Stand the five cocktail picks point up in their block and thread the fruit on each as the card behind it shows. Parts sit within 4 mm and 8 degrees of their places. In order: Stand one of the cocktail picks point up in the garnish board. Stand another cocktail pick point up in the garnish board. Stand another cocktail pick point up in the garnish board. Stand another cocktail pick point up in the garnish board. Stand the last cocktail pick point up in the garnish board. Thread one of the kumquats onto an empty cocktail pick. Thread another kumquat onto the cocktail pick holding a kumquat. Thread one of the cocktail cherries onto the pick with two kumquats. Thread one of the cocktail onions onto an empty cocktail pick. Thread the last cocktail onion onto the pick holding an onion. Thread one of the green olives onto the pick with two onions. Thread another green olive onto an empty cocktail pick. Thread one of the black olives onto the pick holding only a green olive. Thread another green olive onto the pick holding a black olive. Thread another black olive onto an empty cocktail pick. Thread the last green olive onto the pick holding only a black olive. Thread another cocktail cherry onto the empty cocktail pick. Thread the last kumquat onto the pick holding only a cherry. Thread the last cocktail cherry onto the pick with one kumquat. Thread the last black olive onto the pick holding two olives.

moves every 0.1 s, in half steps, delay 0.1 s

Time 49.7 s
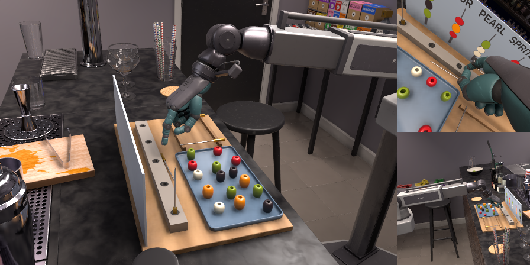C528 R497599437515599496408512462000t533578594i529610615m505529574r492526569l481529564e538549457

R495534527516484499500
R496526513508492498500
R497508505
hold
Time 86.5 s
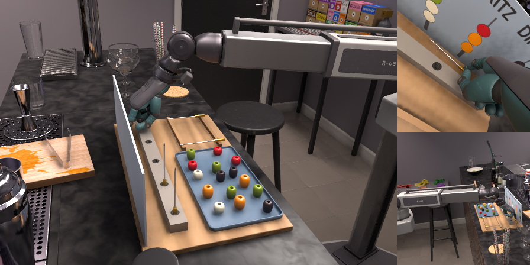C528 R472609460518598505406518470000t533578594i529611615m505529574r492526568l481528564e513554471

R513496504505500485500
R509498502i499498501
R504496501
R500488500
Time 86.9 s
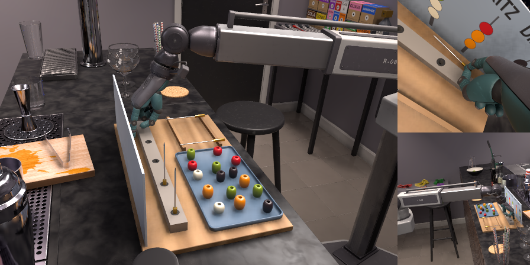C528 R475607461526596508408527471000t533578594i529611615m505529574r492526568l481528564e511552470

R498480500
R500484498i501501500
hold
hold
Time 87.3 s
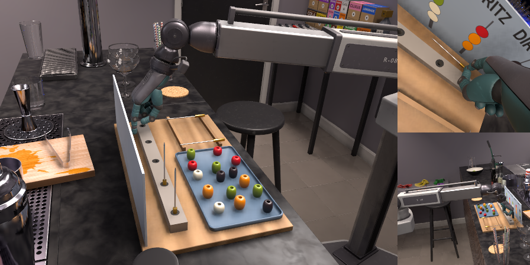C528 R475605461526596508408528471000t533578594i528610616m505529574r492526568l481528564e511550470

R498500500
hold
Ri500499500
hold
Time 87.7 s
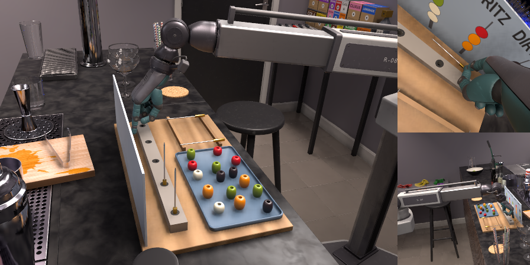C528 R475604461526596508408528471000t533578594i529611616m505529574r492526568l481528564e511550470

R500498500i500500499
hold
hold
hold
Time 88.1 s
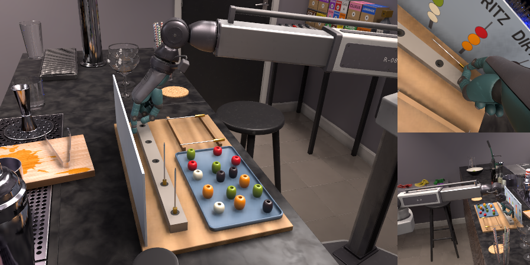C528 R475604461526596508408528471000t533578594i529610615m505529574r492526568l481528564e511549470

R480506492503500493500
R467510486504500489500
R471514487502500491500
R491516496
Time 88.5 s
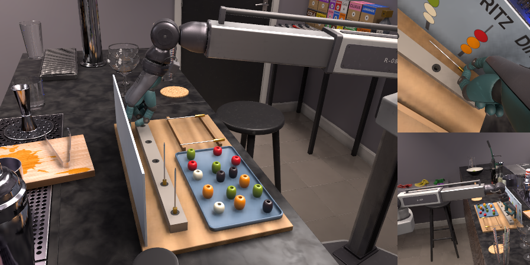C528 R471606459531595510410533472000t533578594i529610615m505529574r492526568l481528564e506550468

R506510501
R513502504
R513500504i499499501
R515500503i500500501
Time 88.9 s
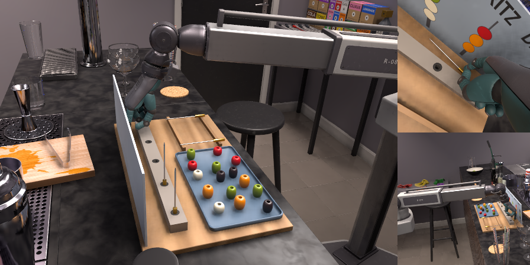C528 R472607460532594510410533472000t533578594i529610615m505529574r492526568l481528564e505551468

R515500505
R515498505
R509496502i500499500
R504494499
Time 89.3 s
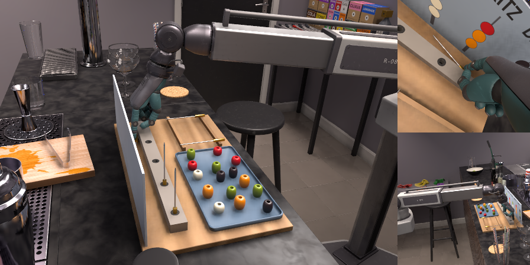C528 R475607461531594510410533472000t533578594i529612615m505529574r492526568l481528564e508551469

R500486500i499499500
R500478500i500499500
R500484500
R500494498
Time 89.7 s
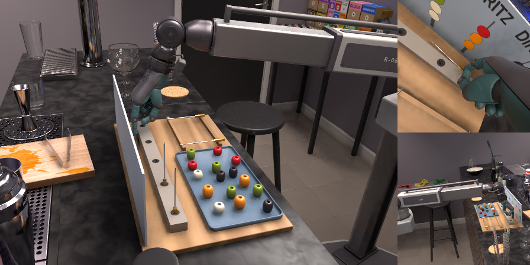C528 R476604461531594510410533472000t533578594i529610616m505529574r492526568l481528564e509549469

hold
hold
R501502471502500491500
R502504449505502483500
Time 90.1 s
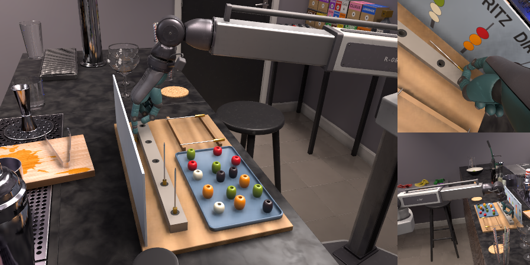C528 R476603460532594510410534472000t533578594i529610616m505529574r492526568l481528564e509548469

R500506459506500487500
R499510486
R500510498
R500506500
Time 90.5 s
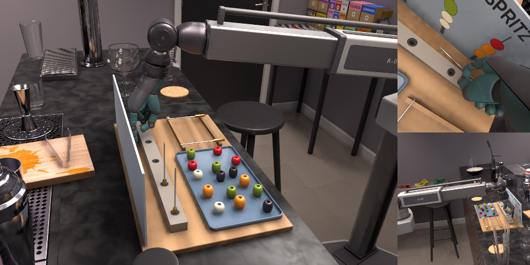C528 R476605454539591513413541473000t533578594i529610616m505529574r492526568l481528564e505549462

R497502507
R495502517
R491500528
R489500537
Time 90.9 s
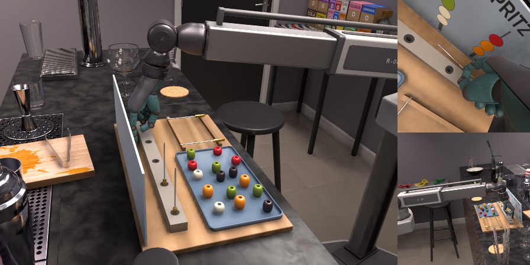C528 R475606457539591512413541473000t533578594i529610616m505529574r492526568l481528564e504549465

R486500545
R486500552
R484500554
R484500554
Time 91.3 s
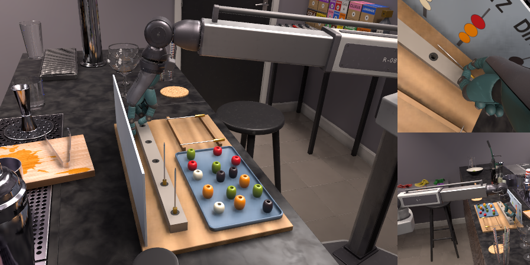C528 R472606468539591512413541473000t533578594i529610616m505529574r492526568l481528564e501549474

R486500552
R486500552
R487500549
R491500547
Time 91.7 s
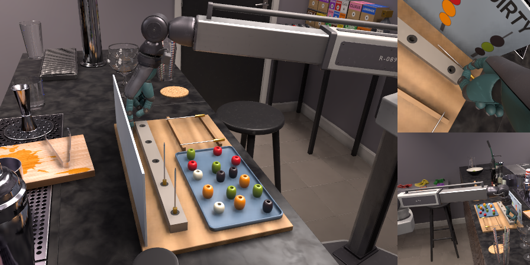C528 R470606478539591512413541473000t533578594i529610616m505529574r492526568l481528564e499549481

R495500538
R496500531
R496502521
R496504513
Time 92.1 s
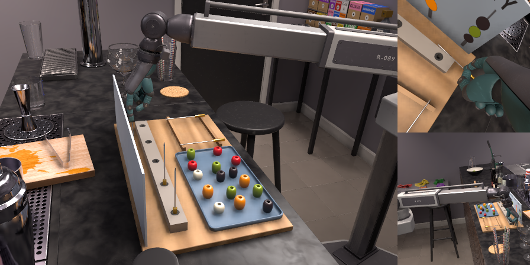C528 R469606486539591512413541473000t533578594i529610616m505529574r492526568l481528564e497549489

R496504513
R497504515
R498500511i499500500
R500494500
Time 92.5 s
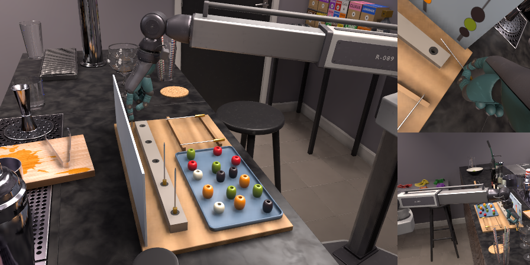C528 R468607489539591512413541473000t533578594i529610616m505529574r492526568l481528564e496550492

R501484496
R501478494
R499484496
hold
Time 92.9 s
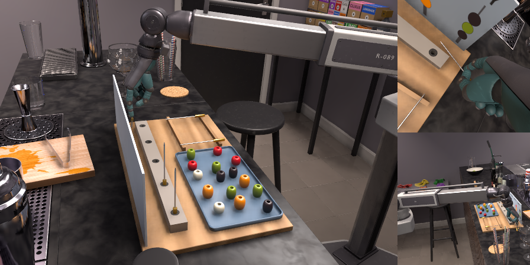C528 R468603488539591512413541473000t533578594i528610616m505529574r492526568l481528564e497547492

R500498500
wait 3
Rt500498502
Rt499484515i496499501m500501502r500500501l501501500
R500500498t493455528i491496502m501503506r500501502l501501501
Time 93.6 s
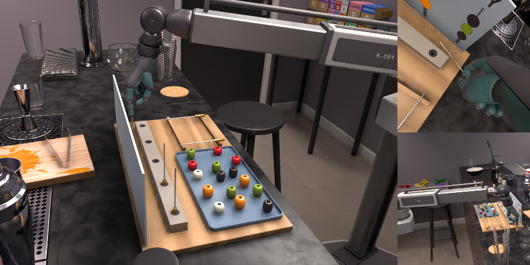C528 R468603488539591512413541473000t533578594i528610616m505529574r492526568l481528564e497547492

Rt487429527i491494503m501503507r500502505l502501502
Rt487430514i492495502m501505509r500504508l501503505
Rt488450501i495497501m500505508
Rm500504505
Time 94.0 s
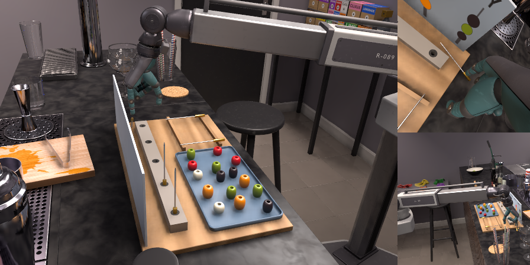C528 R468603488539591512413541473039t522515625i519605618m506532582r492528573l482529566e497547492

Rl501501502
Rr499501502l501501502
R498500498t499503500i499497501
R497500496503500504500t500507500i500494502
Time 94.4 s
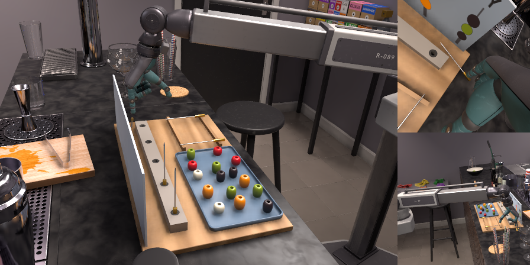C528 R468603488539591512413541473065t515490622i516604618m506536587r491531578l482532570e497547492

R495500495505500507500t500510500i500491503
R495500495506500509500t500511500i500490503
R493502495508498509500t500511500i500489502r500500499
R493502493508498511500t500512500i500489502
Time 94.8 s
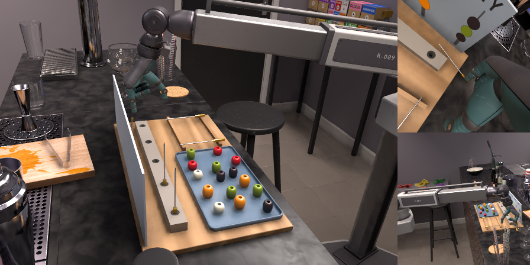C528 R467603488535593515411538474048t515502622i516593621m506536587r491531579l482532571e498547490

R491502494509498513500t500510500i500490501
R493502493509498513500t500507500i500491501
R493502493510498510500t500505500i500491500
R493500493510498510500t500504500i500490500
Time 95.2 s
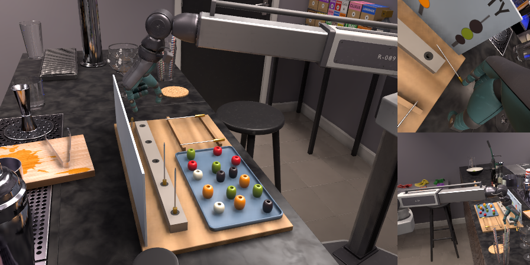C528 R465604487526594523408531475029t515514622i516579623m506536587r491531578l482532571e501548485

R491500494511498512500t499505500i499491500
R491502494509498513500t500506500i499491500
R493504493509498513500t500508500
R493502493509498513500t500507500i500493500
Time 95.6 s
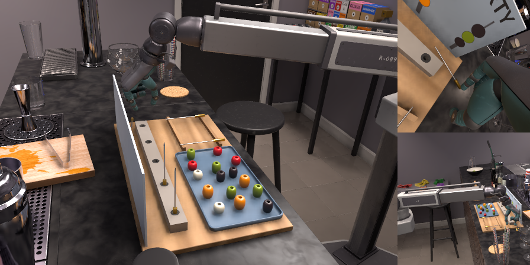C528 R463604486517594530406525475017t515520622i515569623m506536587r491531578l482532571e504550481

R493502493509498513500t500508500i501494500
R491504496509498513500t500509500
R491504494510498510500t500505500
R493504493510498510500t500505500
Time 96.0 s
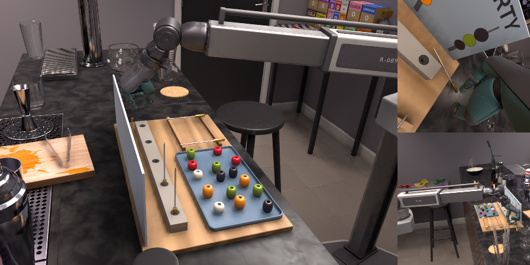C528 R460605485508593536405518475005t515530622i516563622m506536587r491531578l482532571e507552478

R493504493509498513500t500504498i500495499m500500499r500500499l501500499
R493504493509500513500t500502500i499500500m500500501l500501500
R491504494509500513500t500501500i500501500m500500501
R491506494509498513500m500500501
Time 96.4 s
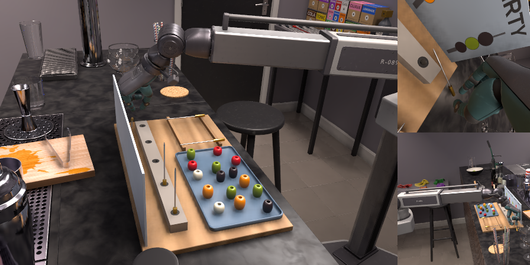C528 R458605484500591542404511476002t515532622i516562622m506536587r491531578l481532570e509555474

R493506495510498510500l501500501
R493506495510498510500
R493508493509498513500
R493510493509498513500
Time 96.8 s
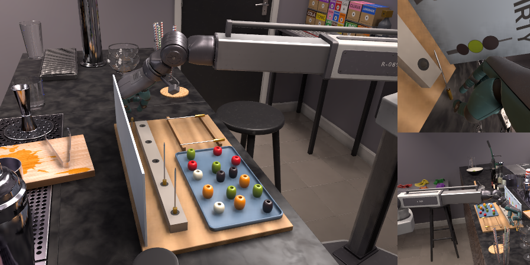C528 R457607484493588547403506475002t515532622i516563622m506536587r491531578l482532570e511558472

R493512495508498509500
R495514497505498507500
R495512497
R498506498
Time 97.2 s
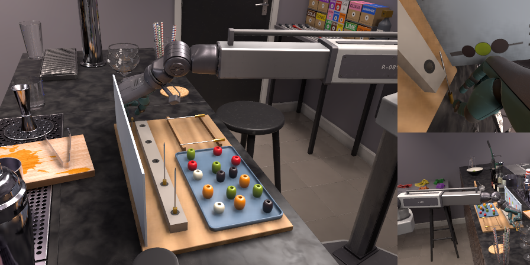C528 R455609483486585551404501474002t515532622i516563622m506536587r491531578l482532571e513563469

hold
hold
R502518498500502500500
R502532498
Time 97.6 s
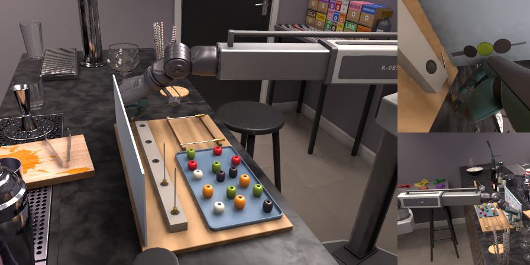C528 R455611483487585551403500474002t515532622i516563622m506536587r491531578l482532571e513565469

R500526498
hold
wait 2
Rt500504500i499503501
Rt501505500i500501500
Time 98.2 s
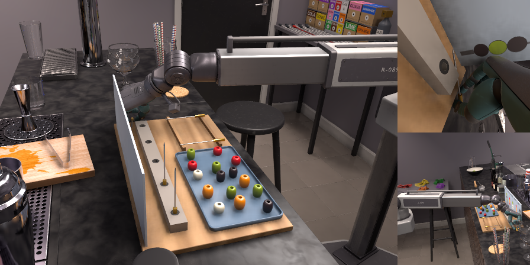C528 R456614483487585551403500475002t514533622i516563622m506536587r491531578l482532571e513568469

Rt501505500
Rt501505500i500498500
Rt501505499i500501500
Rt501505499i500501500
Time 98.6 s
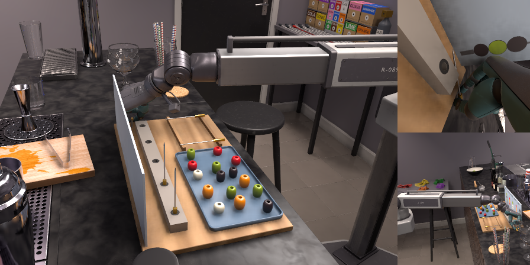C528 R456614483487585551403500475000t514537622i516564622m506536587r491531578l482532571e513568469

Rt501505500i500498500
hold
Rt501505500i500499500
Ri500498500
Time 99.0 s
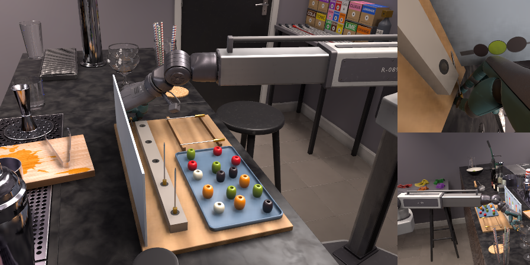C528 R456614482487585551403500475000t514539623i516562622m506537588r491531578l482532571e513568469

Ri501496499
Ri501495499m500499499
hold
Rt501507497i499500500l501500500
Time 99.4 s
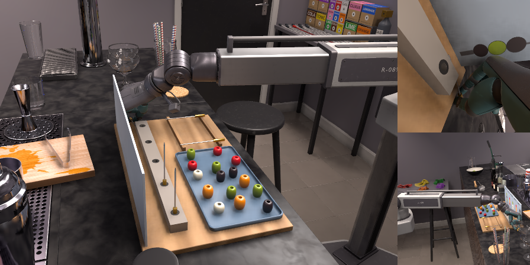C528 R456614482487585551403500475000t515539623i516559622m506537588r491531578l482532571e513567469

Rt501511495i500496499m500498496r500499497l501500498
Rt502516493i501491498r500499496l502499496
R500488500496504503500t501512495i501492498m500498496r500499496
R504466497489508506500t501507497i501496499m500498496r500499496l502499496
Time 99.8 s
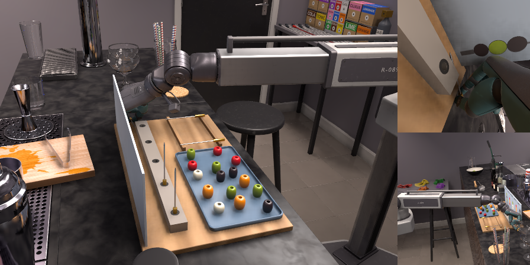C528 R456614483487585551403500475000t515541622i516560622m506537586r491531576l482531568e513568469

R508456490479514508500t501506498i500498499m500498496r500499496l501499496
R510460480473518509500m500498496r500499496
R511472471471520510500t501506498m501498496r500499496l501500498
R514482467469522510500i501496499m501498496r500500496
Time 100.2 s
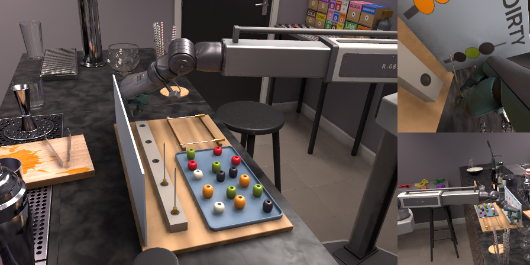C528 R457606479486591539401491487000t515541622i516560622m506536583r492529572l483530563e516561469

R516486464469522510500
R516488464469520510500t500505498m500499496l500501500
R516490466469520510500
R516490466469520510500
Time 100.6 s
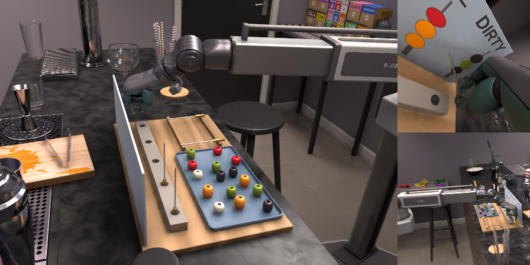C528 R461603471484597520402483505000t515541622i517560622m507536580r492530570l483531561e520559466

R516490466469522510500
R518490466469522510500m500498498
R518492468469520510500
R518492468469520510500
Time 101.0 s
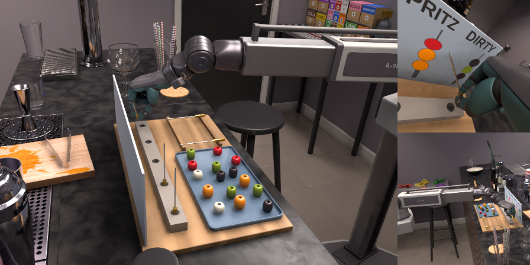C528 R464601464478598500406479525000t515541622i517560622m506535579r492530570l483531561e526558463

R518494468469520510500
R518494468469520510500
R518494468469522510500
R520494468469522510500
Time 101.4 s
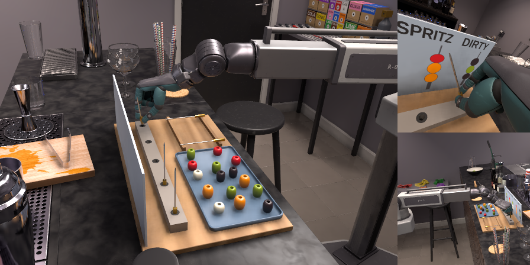C528 R468599456469593483413479544000t515541622i517560622m506534579r492530570l483531561e533559460

R520494468470520512500
R520494468470520512500
R520498468469522510500
R518502468469522510500
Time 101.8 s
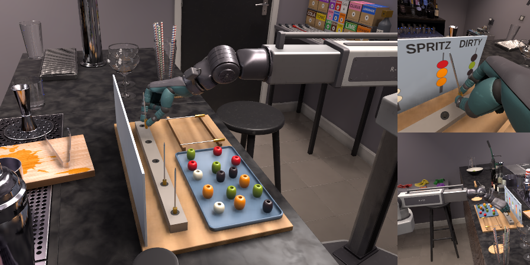C528 R472598449458585468423485562000t515541622i517560622m506534579r492530570l483531561e540561456

R511510473469520510500
R502522481471518510500
R498522488479514506500
R497512494490508502500
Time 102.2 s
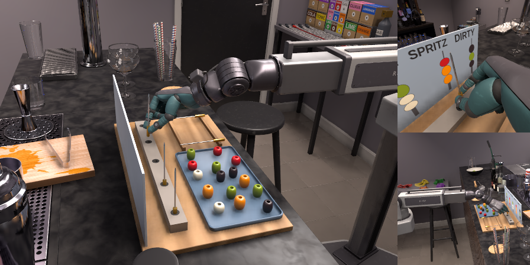C528 R474600443446573458434494575000t515541622i517560622m506534579r492530570l483531561e545565452

hold
R500500500500500500500
hold
R500502498497500496500
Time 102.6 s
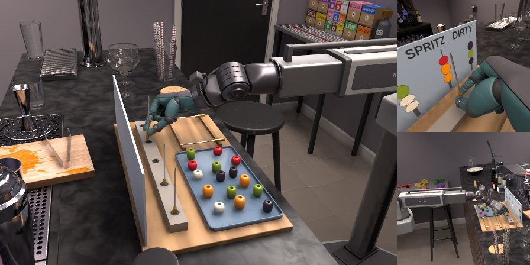C528 R474601443445572458435495576000t515541622i517560622m506534579r492530570l483531561e545567451

R500502498492500491500
R500502498492500489500
R500504500
R498506500498500498500
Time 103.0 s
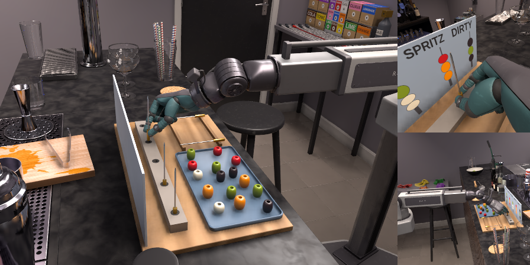C528 R474601443449573454435502576000t515541622i517560622m506534579r492530570l483531561e544566452

R498506500
R500506500
R500508500
R498508498
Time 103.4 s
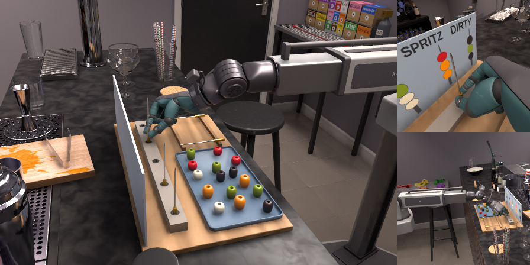C528 R474603443449572454435503576000t515541622i517560622m506534579r492530570l483531561e544566452

R498504498
hold
hold
R500506500
R500510500
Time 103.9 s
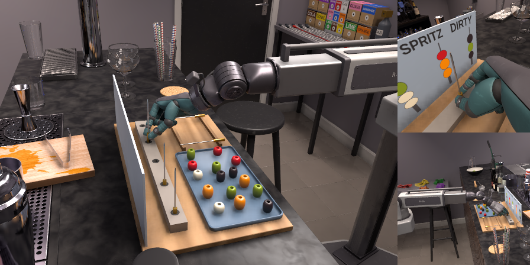C528 R474604443449573454435503576000t515541622i517560622m506534579r492530570l483531561e544568452

R498512500
R498510500
hold
hold
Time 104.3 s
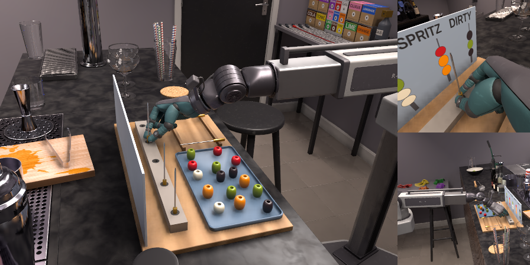C528 R474606443449572454435503576000t515541622i517560622m506534579r492530570l483531561e544569452

hold
Rt500503500i500498500r500500499
Rt499500500i500501500m500500501r500500501l501500500
Rt500499500m500501500r500500499l500500499
Rm500500499r500500499l499500500
